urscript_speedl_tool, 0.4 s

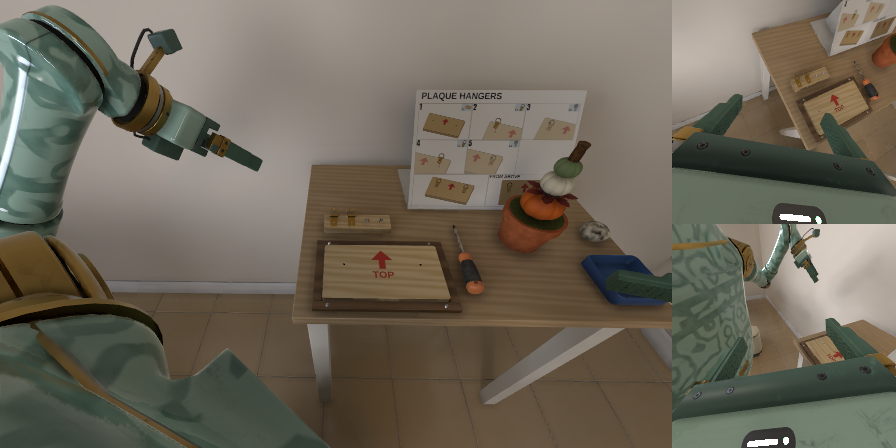R 211 203 66, -90 18 40, 36 -22 91, 110. L -174 240 401, 40 75 52, 80 -1 -60, 110. Base. Head 37 46. Camera 526, 0 71 70, 100 0 0

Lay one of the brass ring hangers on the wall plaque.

speedl(in_tool([0.000, 0.000, 0.000, 0.00, 0.00, 0.00]), a=5) # right
rq_move(0) # right
speedl(in_tool([0.000, 0.000, 0.000, 0.00, 0.00, 0.00]), a=5) # left
rq_move(0) # left
set_base([0.156, -0.163, 0.582])
set_head([0.00, 0.00])
